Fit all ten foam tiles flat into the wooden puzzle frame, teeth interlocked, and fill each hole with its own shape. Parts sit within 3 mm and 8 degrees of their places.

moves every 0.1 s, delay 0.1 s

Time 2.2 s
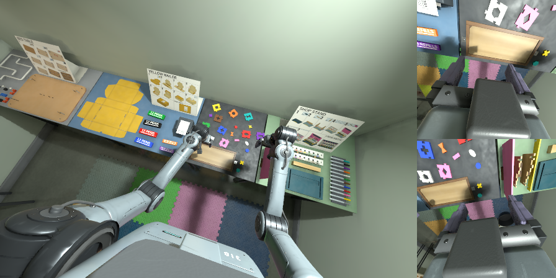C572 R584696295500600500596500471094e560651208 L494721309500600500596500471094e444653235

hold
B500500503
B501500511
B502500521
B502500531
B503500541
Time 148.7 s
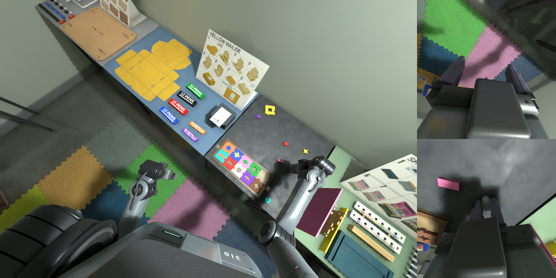C571 R619705269500600500600500499020e558647202 L439695265500600500596500471094e417632177

hold
R500500500500500500492
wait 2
R500491500500500500490
R499484500
R494484500500498500500
R486487501500497500500
R474493503500494500500
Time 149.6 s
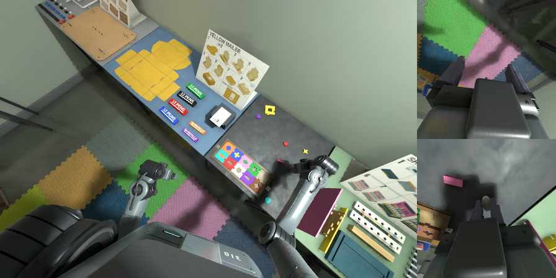C571 R618700269500600500600500500020e557647201 L440695265500600500596500471094e417632177

R465498505500491500500
R456501506500490500500
R451501506500489501500
R450500506500488501500
R450500506500487500500
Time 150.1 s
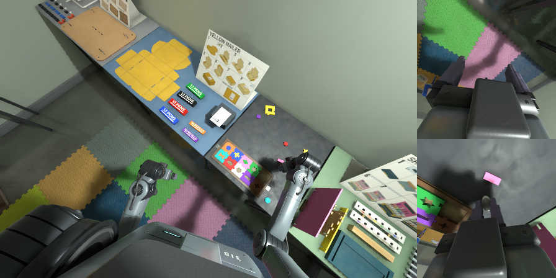C571 R598698271500600500599499517020e550649194 L439695265500600500596500471094e417632177

R449500506500488500500
R449500506500488501500
R450500507500488501500
R450500507500488501500
R450500506500487500500
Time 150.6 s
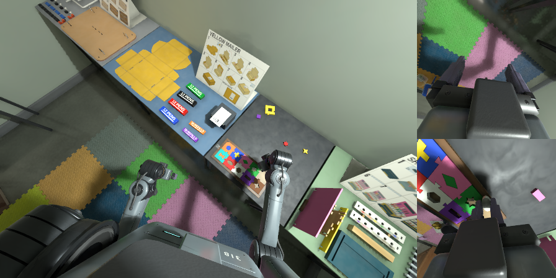C571 R569698275500600500592499540020e546649188 L439695265500600500596500471094e417632177

R450500506500488500500
R450500506500488501500
R450500507500488501500
R457501506500488500500
R467501504500488500500
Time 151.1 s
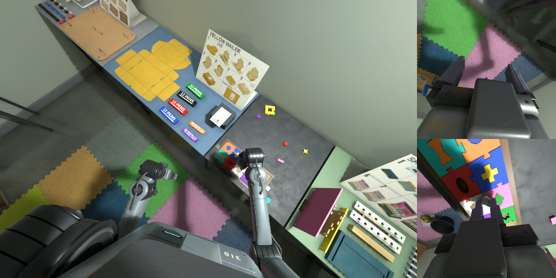C571 R541698279500600500580500560020e546649189 L439695265500600500596500471094e417632177

R477502503500490501500
R484504502500492501500
R490505502500494500500
R495504501500496500500
hold
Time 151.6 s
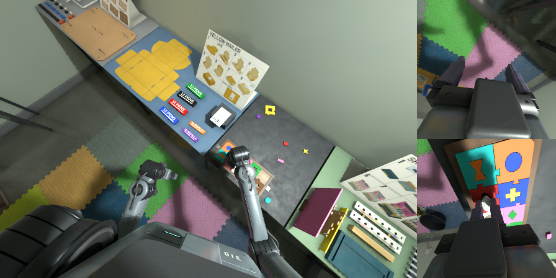C571 R529700280500600500568500573020e545649192 L439695265500600500596500471094e417632177

R500501500
hold
hold
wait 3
R500501500
R500502500
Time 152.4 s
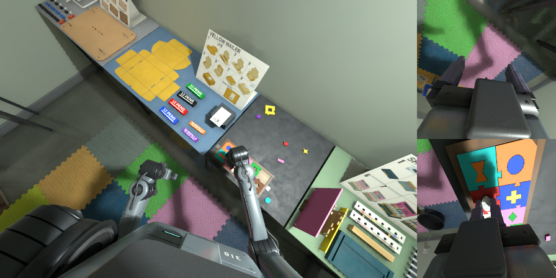C571 R529700281500600500567500574020e545649192 L439695265500600500596500471094e417632177

R500503500
hold
R500502500
R500503500
hold
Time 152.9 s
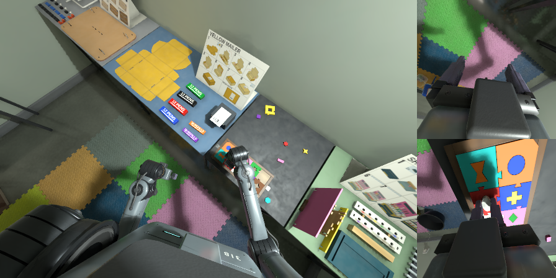C571 R529701281500600500567500574020e545649192 L439695265500600500596500471094e417632177

hold
R500500499
R500498499
R500497500
hold
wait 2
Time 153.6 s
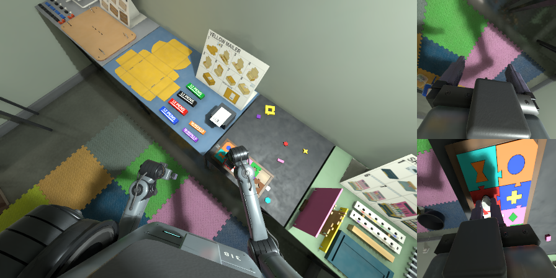C571 R529701281500600500567500574020e545649192 L439695265500600500596500471094e417632177

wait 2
R500501500
R500502500
R500502500
R500502500
R500503500
hold
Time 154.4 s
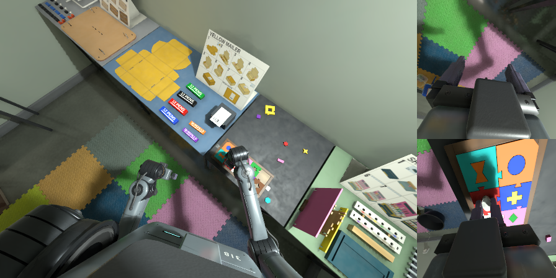C571 R529701281500600500567500574020e545649192 L439695265500600500596500471094e417632177

hold
hold
R500502500
R500503500500500500515
R500502500500500500505
hold
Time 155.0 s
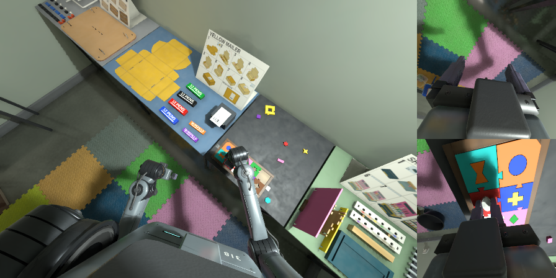C571 R529703281500600500567500574020e545649192 L439695265500600500596500471094e417632177

hold
hold
hold
hold
R500498500
R500496500500500500475
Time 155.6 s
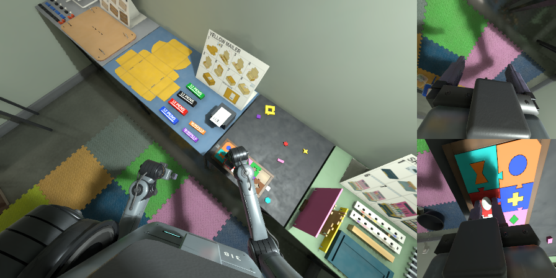C571 R529703281500600500567500574025e545649192 L439695265500600500596500471094e417632177

R500497500
hold
hold
R500501500
R500504500
R500505500
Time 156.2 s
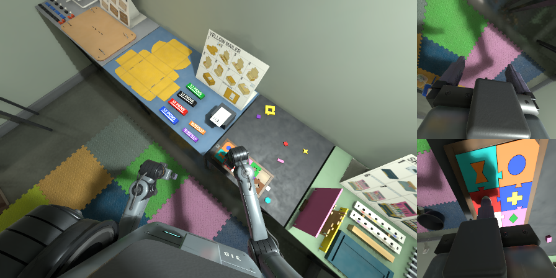C571 R529702281500600500567500574000e545649192 L439695265500600500596500471094e417632177

hold
R500501500
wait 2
R500495500500500500540
R501490500500500500540
R506488502500500500540
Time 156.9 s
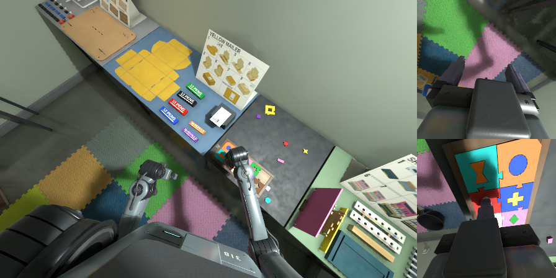C571 R529702281500600500567500574000e545649192 L439695265500600500596500471094e417632177

R514489505500500500540
R524493509500501500540
R534498511500501500537
R542500514
R547500516500501500500
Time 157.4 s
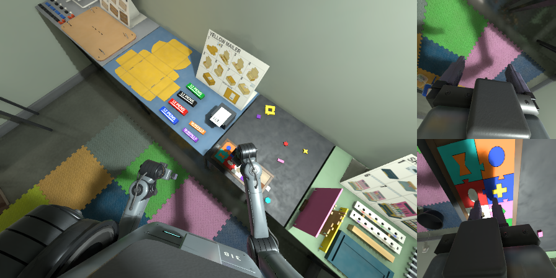C571 R539698284500600500568500574033e544649194 L439695265500600500596500471094e417632177

R549500517
R549500517500501499500
R549500517
R549500517500501500500
R549500516500501500500
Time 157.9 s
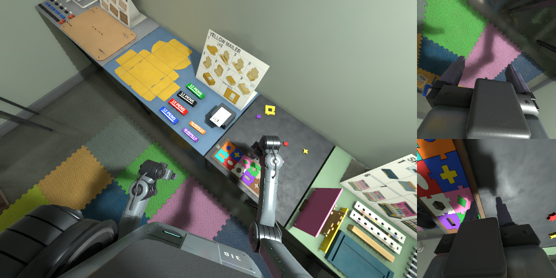C571 R566698293500600500569500573041e548647205 L439695265500600500596500471094e417632177

R549499516
R549499517500501499500
R550500517500502499500
R550500516
R548499516501501500500
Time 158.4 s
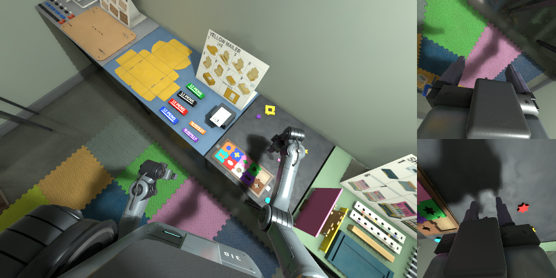C571 R593698302500600499570501571041e558643219 L439695265500600500596500471094e417632177

R540500514501501500500
R532501511500501499500
R523503507500501499500
R515504505
R508505503
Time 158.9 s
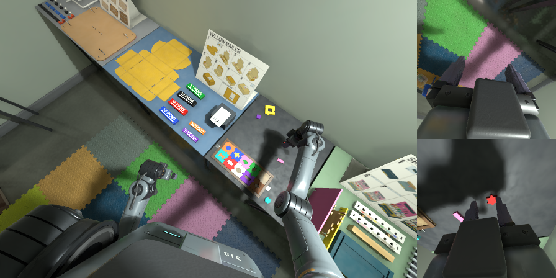C571 R615699309500600500572500570041e572634231 L439695265500600500596500471094e417632177

R504504502
R502503500500501500500
hold
hold
hold
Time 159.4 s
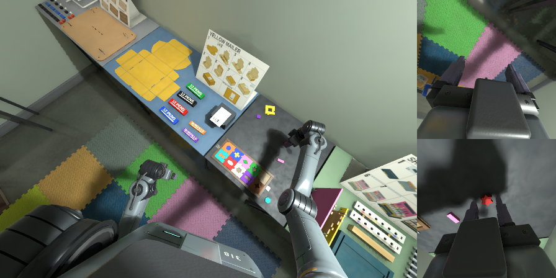C571 R617700309500600500572500569041e573633232 L439695265500600500596500471094e417632177

R500506500
R500511500
R500510500
R500507500
R500504500
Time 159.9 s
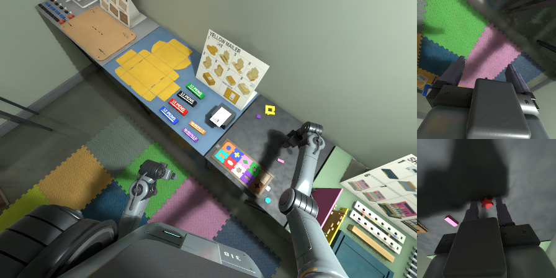C571 R617705309500600500572500569041e574632232 L439695265500600500596500471094e417632177

hold
hold
R500500500500499500480
hold
hold
hold
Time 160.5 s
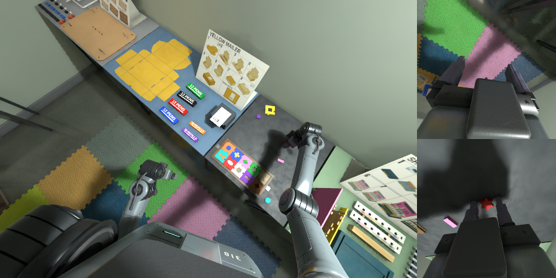C571 R617705309500600500572500570041e574632232 L439695265500600500596500471094e417632177

hold
hold
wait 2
R500492500500500500490
R499484500
R495484497
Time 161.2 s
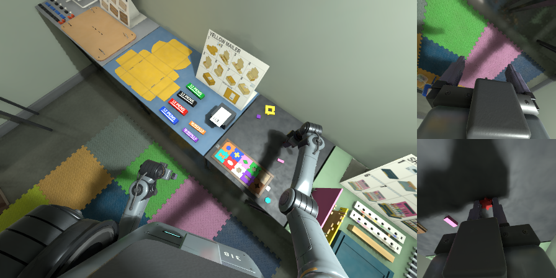C571 R617702309500600500572500570028e573633232 L439695265500600500596500471094e417632177

R489487492
R480493485
R472499479500499500500
R466502474
R461501472
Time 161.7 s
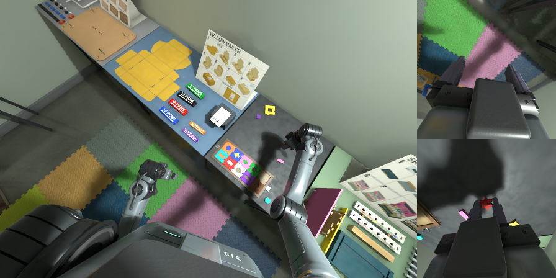C571 R608698304500600500571500570028e566639224 L439695265500600500596500471094e417632177

R460500471500499500500
R460501470499498500500
R460501471
R460501471500499501500e479507464
R461501471500499501500
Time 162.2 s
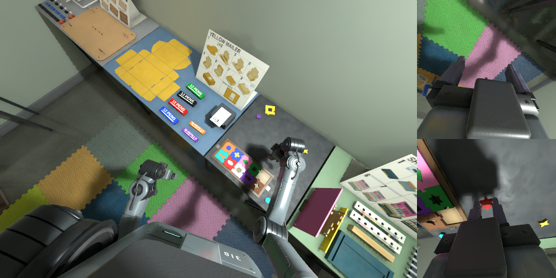C571 R586698288501600500570499572028e551647205 L439695265500600500596500471094e417632177

R461501471
R467500476500499500500
R474501481500498500500
R482503487
R488504491
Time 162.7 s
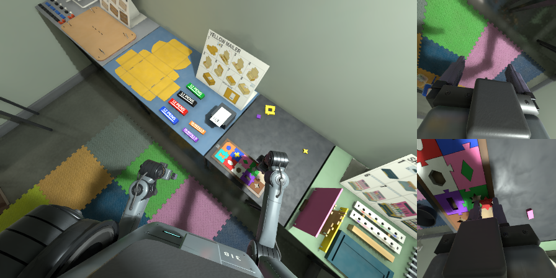C571 R567698274501600500568499573028e543649186 L439695265500600500596500471094e417632177

R493505495
R496505498500499501500
hold
hold
hold
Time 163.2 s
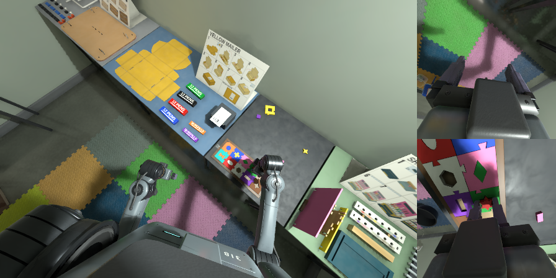C571 R563700271500600500567500574028e542648183 L439695265500600500596500471094e417632177

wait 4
R500501499
R500502499
R500503500
R500503500
R500502500
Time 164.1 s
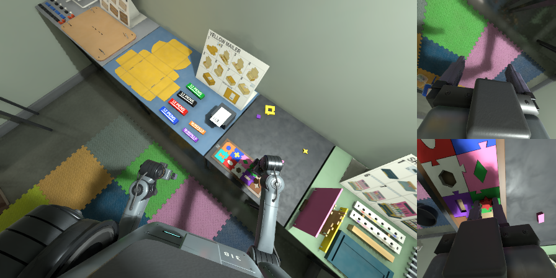C571 R563701271500600500567500574028e542648183 L439695265500600500596500471094e417632177

R500502500
R500502500
hold
hold
R500501500
R500503500500500500515
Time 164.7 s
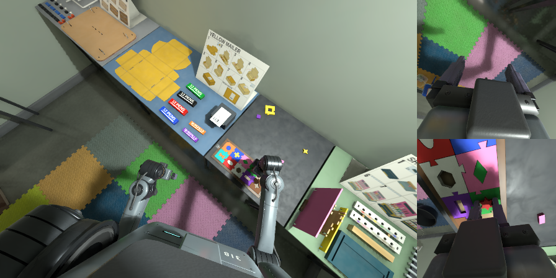C571 R563702271500600500567500574028e542648183 L439695265500600500596500471094e417632177

R500502500500500500505
hold
hold
hold
hold
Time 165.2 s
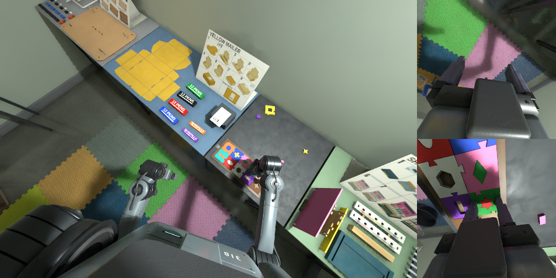C571 R563703271500600500567500574033e542648183 L439695265500600500596500471094e417632177

hold
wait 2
R500498500
R500496500500500500479
hold
R500499500
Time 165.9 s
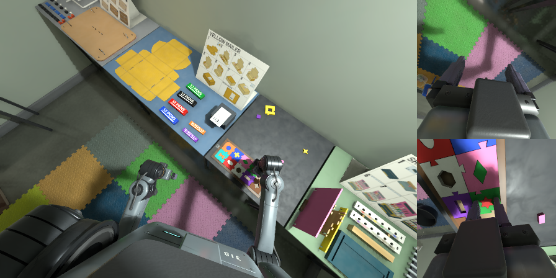C571 R563702271500600500567500574033e542648183 L439695265500600500596500471094e417632177

R500500500
R500501500
R500504500
R500505500
R500503500
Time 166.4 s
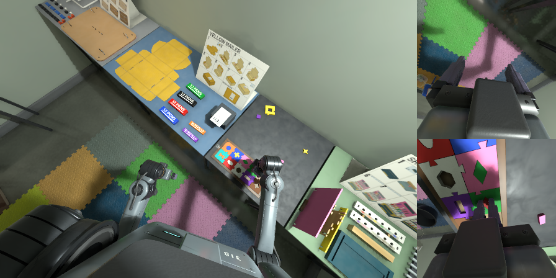C571 R563703271500600500567500574012e542648183 L439695265500600500596500471094e417632177

hold
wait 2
Re505500498
hold
Re507500499
hold
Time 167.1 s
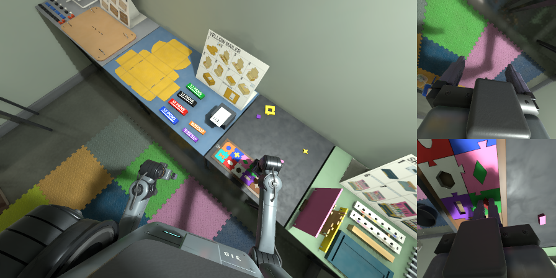C571 R563703271500600500567500574012e544648182 L439695265500600500596500471094e417632177

R500501500500500500528e507500500
R500497500e507500501
R500492500e506500500
R501488497
R503488491
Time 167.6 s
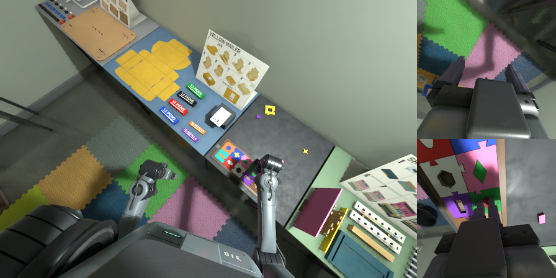C571 R563701271500600500567500574012e548648182 L439695265500600500596500471094e417632177

R507493481
R510497471499501500500
R512500463
R515501457500501500500
R516500454
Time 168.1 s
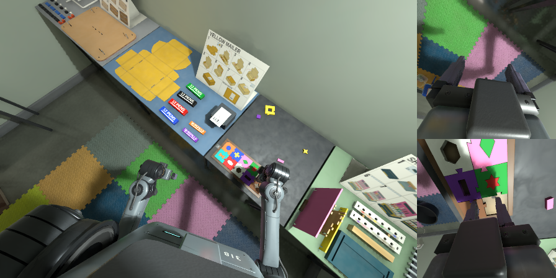C571 R567698258500600500568500573040e546647171 L439695265500600500596500471094e417632177

R516500454
R514501459500501499500
R512501466
R509502475
R506504483
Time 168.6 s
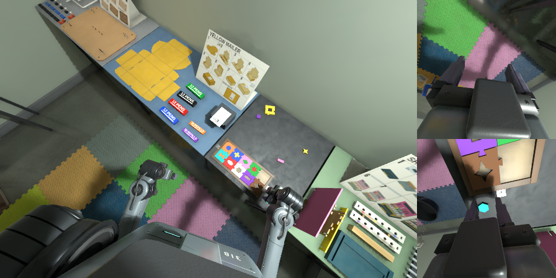C571 R575698235500600500569500572040e531640157 L439695265500600500596500471094e417632177

R504505490
R502505494
R501504497
hold
hold
